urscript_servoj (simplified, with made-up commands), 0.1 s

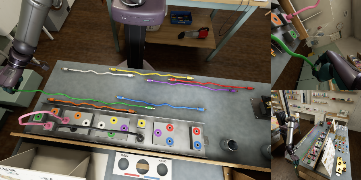R joints 35 68 -23 73 -44 -34 18, 581 -512 955, 23 -51 -83, 96 -4 29, 2, tips 13 35 124, 16 58 125, 7 45 63, -10 43 56, -22 42 51. Torso joints 805. Base. Camera 754 101 1506, -41 -5 -91, -13 99 1
servoj([0.6094, 1.1907, -0.4089, 1.2768, -0.7645, -0.5895, 0.3217])
rq_move(250)
set_thumb([0.013, 0.035, 0.124])
set_index([0.016, 0.058, 0.125])
set_middle([0.007, 0.045, 0.063])
set_ring([-0.010, 0.043, 0.056])
set_little([-0.022, 0.042, 0.051])
set_torso([0.805])
set_base([0.000, 0.000, 0.0000])

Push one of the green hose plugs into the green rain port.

servoj([0.7062, 1.1949, -0.2982, 1.2351, -0.9064, -0.6557, 0.5565])
rq_move(255)
set_thumb([0.021, 0.065, 0.109])
set_index([0.022, 0.028, 0.109])
set_little([-0.021, 0.042, 0.051])
set_base([0.000, 0.000, 0.0001])
